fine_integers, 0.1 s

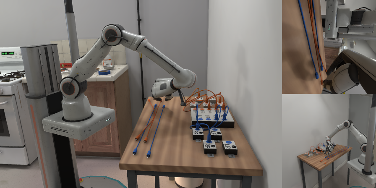R 432 332 919, -28 77 -58, -94 -34 1, 7, tips 21 47 177, 22 87 178, 9 62 106, -15 57 94, -30 56 85. Base. Camera 1008 -889 1347, -49 83 -28, 87 50 -6
43202,33164,91854,-19669,13817,10240,661,2129,4660,17670,2230,8705,17822,867,6197,10571,-1452,5674,9435,-3033,5578,8484,0,0,0

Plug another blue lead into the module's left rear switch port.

43069,33115,90461,-19328,14131,10489,637,2189,4592,17638,2214,8691,17816,828,6179,10570,-1455,5664,9419,-2982,5584,8501,-5,-3,2
